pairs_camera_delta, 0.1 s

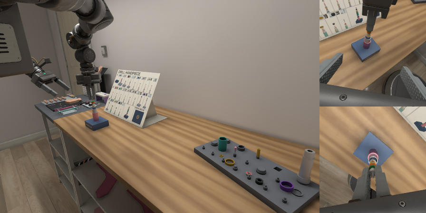R -352 -49 933, 5 95 31, 99 -8 9, 11. L -497 -79 903, 77 61 18, -2 31 -95, 110. Camera 390, -5 -95 -31

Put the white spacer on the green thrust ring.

R: position x=+0 y=+8 z=+2 grip=-2 | L: position x=+0 y=+0 z=+0
